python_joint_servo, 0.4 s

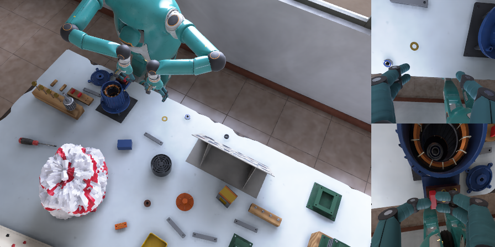R joints 100 19 -74 102 -93 95 14, 328 77 160, 3 -9 -100, -1 -100 9, 7, tips 0 -12 128, 12 12 129, -12 12 129. L joints 81 90 -74 138 -91 76 -20, 319 269 151, 1 -1 -100, 4 -100 1, 91, tips 0 55 145, 12 -54 146, -12 -54 147. Torso joints 468. Base. Camera 1034 816 1529, -41 -20 -89, -50 86 4
right.servo_j([1.739, 0.324, -1.295, 1.783, -1.621, 1.659, 0.247])
right.gripper.move(0.007)
right.move_thumb(0.000, -0.012, 0.128)
right.move_index(0.012, 0.012, 0.129)
right.move_middle(-0.012, 0.012, 0.129)
left.servo_j([1.409, 1.562, -1.286, 2.406, -1.585, 1.328, -0.355])
left.gripper.move(0.091)
left.move_thumb(0.000, 0.055, 0.145)
left.move_index(0.012, -0.054, 0.146)
left.move_middle(-0.012, -0.054, 0.147)
torso.move(0.468)
base.move(0.000, 0.000, 0.000)

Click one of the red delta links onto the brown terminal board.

right.servo_j([1.745, 0.327, -1.293, 1.788, -1.612, 1.667, 0.251])
right.gripper.move(0.000)
right.move_thumb(0.000, 0.003, 0.119)
right.move_index(0.012, -0.002, 0.123)
right.move_middle(-0.012, 0.000, 0.123)
left.servo_j([1.411, 1.563, -1.285, 2.408, -1.584, 1.329, -0.353])
left.gripper.move(0.092)
